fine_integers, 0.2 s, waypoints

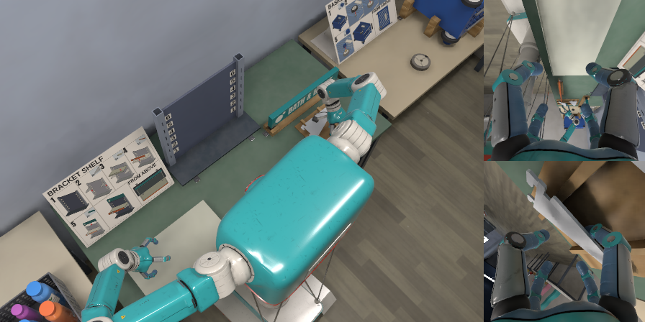R 163 -578 61, -66 15 -74, -8 -99 -12, 58, tips 0 -36 123, 42 0 124, 0 35 123, -35 0 123. L 284 330 258, -5 -49 -87, 77 53 -35, 80, tips 0 47 124, 47 0 123, 0 -47 123, -47 0 123. Base. Camera -205 453 1788, 31 -34 -89, -73 -69 1
16289,-57784,6129,-28001,438,10659,5777,0,-3578,12283,4240,0,12442,0,3539,12287,-3539,0,12287,28417,32977,25772,12504,25913,-7201,7992,0,4669,12359,4667,0,12320,0,-4663,12321,-4666,0,12320,0,0,0

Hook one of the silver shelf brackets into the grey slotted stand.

14362,-58772,8105,-27562,-1367,7456,5749,0,-3590,12284,3492,0,12340,0,3566,12292,-3569,0,12293,28432,32918,25790,12573,25882,-7167,8020,0,4651,12359,4702,0,12321,0,-4698,12322,-4702,0,12321,79,0,0
